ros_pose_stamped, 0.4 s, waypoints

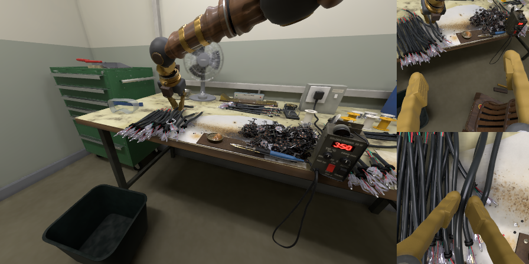R 699 -170 850, 43 -26 -87, -69 -71 -13, 9. L 430 143 1073, 28 -83 -49, -80 -48 35, 100. Camera 172 -36 1004, 82 -35 -45, -39 -92 1
right_pose: {position: {x: 0.6992, y: -0.1701, z: 0.8498}, orientation: {x: 0.888, y: -0.378, z: 0.257, w: 0.039}}
right_gripper: {position: 0.0090}
left_pose: {position: {x: 0.4296, y: 0.1429, z: 1.0727}, orientation: {x: 0.790, y: -0.348, z: 0.339, w: 0.374}}
left_gripper: {position: 0.1000}

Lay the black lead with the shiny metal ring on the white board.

right_pose: {position: {x: 0.6755, y: -0.2972, z: 0.8435}, orientation: {x: 0.760, y: -0.594, z: 0.248, w: 0.087}}
right_gripper: {position: 0.0005}
left_pose: {position: {x: 0.4296, y: 0.1425, z: 1.0727}, orientation: {x: 0.791, y: -0.348, z: 0.340, w: 0.373}}
